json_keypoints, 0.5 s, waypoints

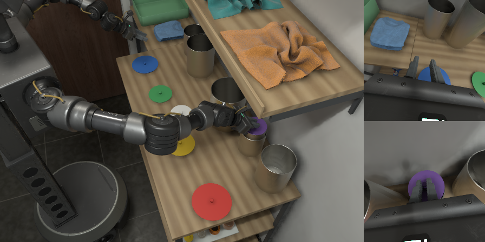R 720 -581 174, 77 -22 -60, -26 -96 1, 13. L 687 221 134, 74 -28 -61, -35 -94 0, 29. Camera 12 -1069 1207, 36 51 -78, 81 -59 -1
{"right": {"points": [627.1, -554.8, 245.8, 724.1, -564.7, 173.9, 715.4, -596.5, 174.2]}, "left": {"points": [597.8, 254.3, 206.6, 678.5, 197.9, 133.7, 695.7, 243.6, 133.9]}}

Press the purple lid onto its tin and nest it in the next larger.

{"right": {"points": [625.8, -554.0, 199.2, 724.1, -559.1, 127.3, 712.8, -600.6, 127.7]}, "left": {"points": [597.5, 254.4, 206.7, 678.3, 198.1, 133.9, 695.5, 243.7, 134.0]}}
